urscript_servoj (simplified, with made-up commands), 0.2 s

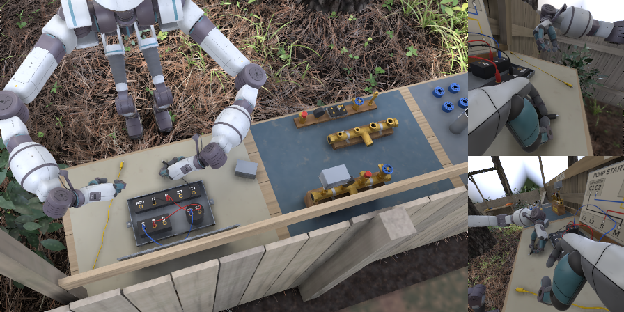R joints 124 43 -87 64 142 -87 -31, 796 -207 112, -62 28 -74, 41 91 0, 12, tips 24 36 134, 26 81 135, 9 55 92. L joints 99 37 -63 86 114 -69 -7, 735 21 0, -56 -36 -74, -54 84 0, 0, tips 25 -44 133, 28 -69 135, 8 -55 82. Torso joints 273. Base. Camera 1549 -33 1701, -41 18 -89, 29 96 6
right: servoj([2.1615, 0.7459, -1.5268, 1.1257, 2.4747, -1.5109, -0.5414])
right: rq_move(229)
right: set_thumb([0.024, 0.036, 0.134])
right: set_index([0.026, 0.081, 0.135])
right: set_middle([0.009, 0.055, 0.092])
left: servoj([1.7237, 0.6519, -1.0963, 1.5001, 1.9896, -1.2040, -0.1217])
left: rq_move(255)
left: set_thumb([0.025, -0.044, 0.133])
left: set_index([0.028, -0.069, 0.135])
left: set_middle([0.008, -0.055, 0.082])
set_torso([0.273])
set_base([0.000, 0.000, 0.0000])

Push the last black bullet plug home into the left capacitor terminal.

right: servoj([2.1614, 0.7456, -1.5268, 1.1249, 2.4748, -1.5113, -0.5416])
right: rq_move(230)
right: set_middle([0.009, 0.054, 0.092])
left: servoj([1.7225, 0.6514, -1.0965, 1.4998, 1.9895, -1.2030, -0.1227])
left: rq_move(254)
left: set_thumb([0.025, -0.052, 0.129])
left: set_index([0.029, -0.061, 0.131])
left: set_middle([0.008, -0.056, 0.080])
set_base([0.000, 0.000, 0.0003])
